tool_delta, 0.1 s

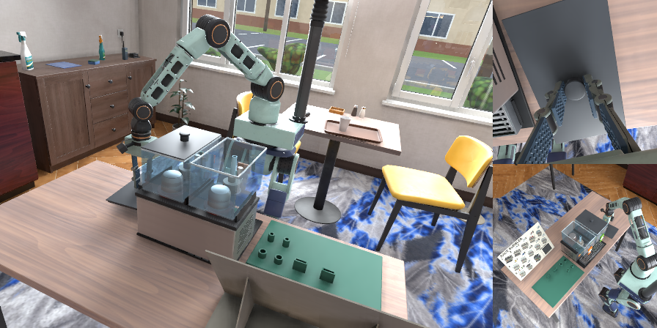R -310 618 1020, -1 100 0, -96 -1 28, 30. Base. Camera 691, 5 44 90, 99 -11 0

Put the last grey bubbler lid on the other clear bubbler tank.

R500500450501499500470 B500500500
